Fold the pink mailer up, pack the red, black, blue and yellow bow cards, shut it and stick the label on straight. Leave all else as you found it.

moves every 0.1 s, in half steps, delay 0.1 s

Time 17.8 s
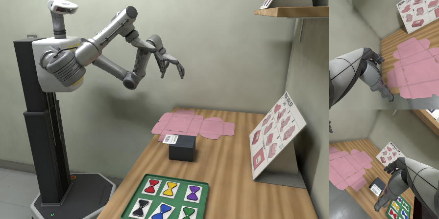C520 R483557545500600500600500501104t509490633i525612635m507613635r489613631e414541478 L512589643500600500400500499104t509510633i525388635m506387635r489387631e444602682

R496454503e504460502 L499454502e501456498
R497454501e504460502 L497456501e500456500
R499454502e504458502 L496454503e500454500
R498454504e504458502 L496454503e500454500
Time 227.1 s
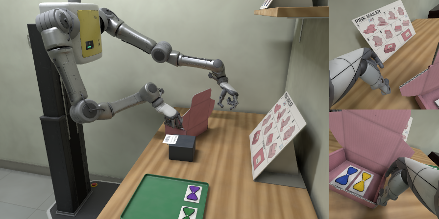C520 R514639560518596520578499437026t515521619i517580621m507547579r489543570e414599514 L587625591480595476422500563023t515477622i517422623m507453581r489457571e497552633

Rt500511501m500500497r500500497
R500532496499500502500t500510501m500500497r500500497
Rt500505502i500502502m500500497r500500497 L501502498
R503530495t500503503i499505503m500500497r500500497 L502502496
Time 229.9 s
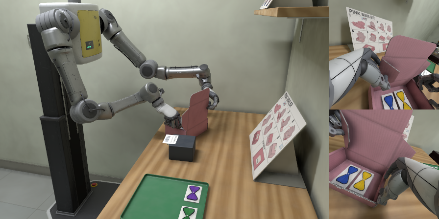C520 R513640561516596521578501438020t515523619i518572620m507547578r490544570e415599514 L556623584451563439422500563005t517465620i519435620m507453574r489457566e478579641

Lt500492499i501507499m500500497
L504504495t500491498i501507498m500500497r500499498
L504502495t500493499i501505499m500499497r500499498
L506502496t499494499i500504500r500499498
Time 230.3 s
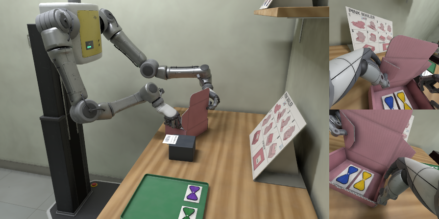C520 R513640560516596521578501438020t515523619i518572620m507547578r490544570e415599514 L557623583451563440422500563000t518461620i520440620m507453570r489455563e479578640

L504504495t499494499i500504500m500499498r500499498
Lt500493498i501505499r500499498
L502504496t500491497i501506498m500499499
L500506496t500489496i501508497
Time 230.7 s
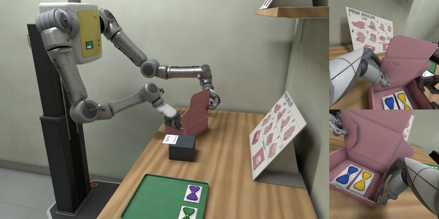C520 R513640561516596521578501438020t515523619i518572620m507547578r490544570e415599514 L557623583451563439422500563000t518460621i520442621m507452568r489454560e479577640

Lt501486495i502510495
Lt500485494i502511494
L500504496t500486495i502511495
L502504496503500499500t500488495i502510495
L503504499t500494498i501504498
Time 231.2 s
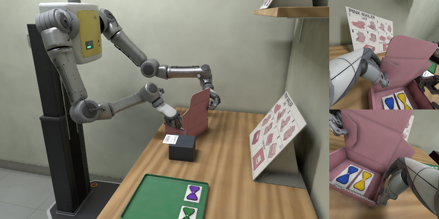C520 R513640561516596521578501438020t515523619i518572620m507547578r490544570e415599514 L557623583451563440422500563000t518460621i520442621m507451568r489454560e479577640

L504504502t500499500i499500500
L506502507t500501500i500499500
L507502512t500499500i500501500
L511500518t500499499i500500499
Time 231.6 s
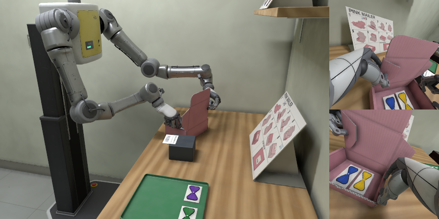C520 R513640560516596521578501438020t515523619i518572620m507547578r490544570e415599514 L558624584451564440422500563000t518462622i520440622m507451568r489454560e480576641

L517498521t500499499
L524498520t500503499i500497499
L525500516t499508500i499491501m500500502r500501504
L520500509t498511500i498488502m500502508r500501506
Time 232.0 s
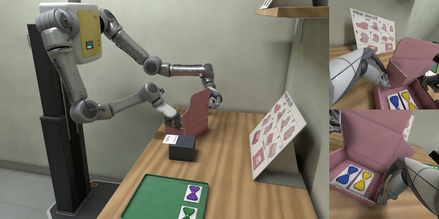C520 R513640560516596521578501437020t515523619i518572620m507547578r490544570e415599514 L562623588452564440422500563006t517465621i519436621m507451568r489454561e485572642

L509500504t499507501m500502508r500501506
L503500499i499496501m500501508r500501506
Li500498501r500501505
Lm500500503
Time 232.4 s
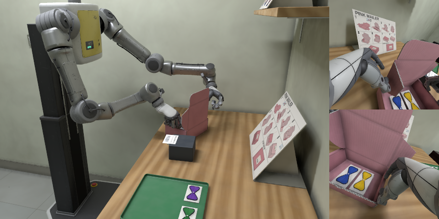C520 R513640560516596521578501437020t515523619i518572620m507547578r490544570e415599514 L563623589452564440422500563016t516472622i518427623m507453578r489456569e486570642

Lr500501502
hold
R498528495t500500502 L502502501503500499500t500502500i500498500
R493500488505500494500m500500501r500500501 L506502520511500490500
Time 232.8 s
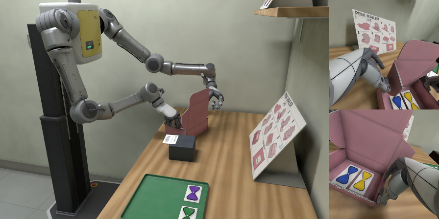C520 R513640560516596521578501438020t515523619i518572620m507547578r490544570e414600514 L563623589452564441422500563017t516473622i518426623m507453580r489457571e486570642

R485468475511500490500e467502467 L506502543522500482500
R472446456509500491500t500499502m500500502r500500502e461498451 L487506551529500476500t499502500i499498500
R458440438e463492443 L458512542532500475500e431564547
R460450426497500501500e471488440 L436522532530500474500t499503500i499498500e419568550
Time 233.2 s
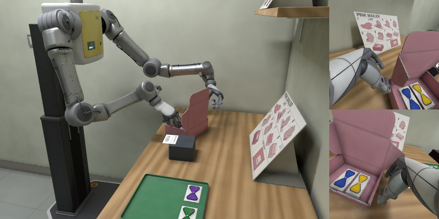C520 R509632553520594526578501437024t515522622i517579623m507547580r489543571e407600505 L562626598463581454422499563021t516475622i517423623m507453580r489457571e476581649

R478458419495500502500e485482442 L431530525529500476500t500502500
R520474423e514478451 L432544512525500479500t500502500i500498500
R558486432t500501500e541476464 L437554497521500483500e431540525
R579494440e556474475 L458548491513500491500e459522523
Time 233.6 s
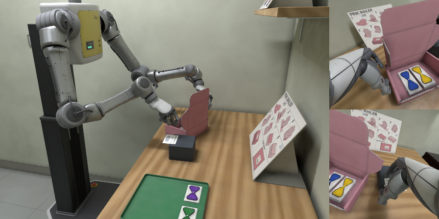C520 R512626537520595524578500437024t515522622i517579623m507547580r489544572e408596495 L549634601476592470422500562024t515477622i517421623m507453580r489457571e459593656

R582494443e560474480 L481536498e485506513
R581494445e559472483 L494534499
R576494447e558472485 L497540501
R550494464e539480492 L495538502
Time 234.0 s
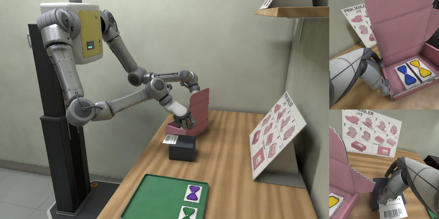C520 R528624526519595524578500438024t515523622i517579623m507547580r489544572e420590491 L548639601479594472422501562025t515478620i518422622m507453580r489457571e457593657

R523500484 Lt500499502i499498502
Lt500499502i499499502
Lt500495502i499503501m500500498r500500498
Lt500492501i500506500m500500496r500500497
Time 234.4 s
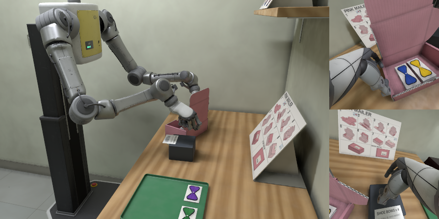C520 R531624524520595524578500437024t515523622i517579623m507547580r489544572e422589490 L548640601479594472422501562024t515478619i518423621m507453579r489457571e457593657

Lt500491501i500507500r500500497
R504500502 Lt500492501m500500497r500500497
R505502503 Lt500495502i500502502m500500497r500500497
Lt499498502i499498502m500500497r500500497
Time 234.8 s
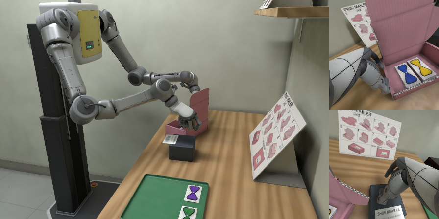C520 R531624524520595524578500437024t515523622i517579623m507547580r489544572e422589491 L548640601478594472422500562017t516474619i518428620m507453574r489457567e458593657

R504502502 L493530497t499500503i499497503m500500497r500499497
Li499496503m500499498
Lt499501503i499495503m500499500r500499499
R505500504 Lt499502503i499494503m500500502r500500501
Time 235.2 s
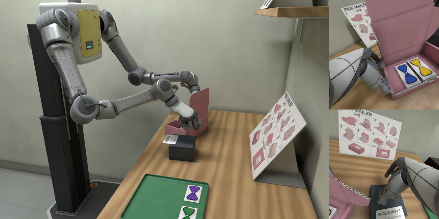C520 R532625524520595524578500437024t515523622i517579623m507547580r489544572e422589491 L548640601478593472422500562018t516474619i518428620m507452572r489456564e458593657

R522500524503500499500 Lm500500503r500500503
R535500543506500496500t500499500 Lm500500503r500500503
R513500552511500492500 Lm500500503r500500503
R478500547515500487500t500498500i500502500 Lt499503503
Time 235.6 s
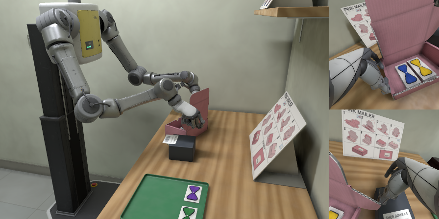C520 R536624532522593528578500437024t515523622i517579623m507547580r489544572e425590496 L548640601478593472422500562018t516474619i518428620m507453576r489456567e458593657

R458502538518500484500 Lm500500502r500500502
R459500531521500483500t500497500e438526504
R467500533524500482500t500496500i500501500e441524508
R473500538524500482500e444522516 Lm500500501
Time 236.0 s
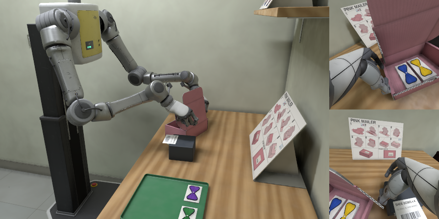C520 R528624539533585540578500437026t515522622i517581623m507547580r489544572e413595498 L548640601478593472422500562018t516474619i518428620m507453577r489456569e458593657

R485502546524500482500t499495500e453522529 Li498494503r500501501
R494504550522500482500t500497500i500499500e465522537
R508502550522500482500e476520542
R514502546521502483500t500501500e486516544
